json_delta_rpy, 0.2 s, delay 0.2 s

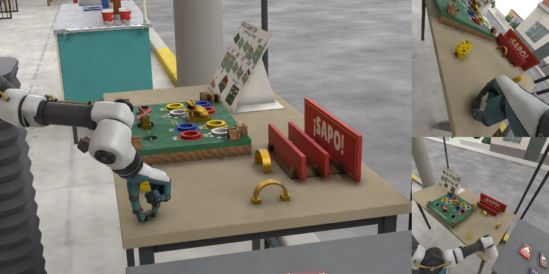R 458 -515 17, 0 0 -100, 75 66 0, 15, tips 15 26 125, 16 68 126, 6 44 74, -10 40 66, -21 39 59. Base. Camera 383 -1776 600, 16 94 -31, 98 -18 -4

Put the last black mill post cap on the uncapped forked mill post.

{"arm": {"grip": 0.00, "thumb": {"thumb_x": 0.5, "thumb_y": 10.2, "thumb_z": -3.1}, "index": {"index_x": 1.4, "index_y": -9.9, "index_z": -3.2}, "middle": {"middle_x": 0.0, "middle_y": 0.0, "middle_z": -1.6}, "ring": {"ring_x": 0.0, "ring_y": 0.0, "ring_z": -1.6}, "little": {"little_x": -0.2, "little_y": 0.0, "little_z": -1.8}}}
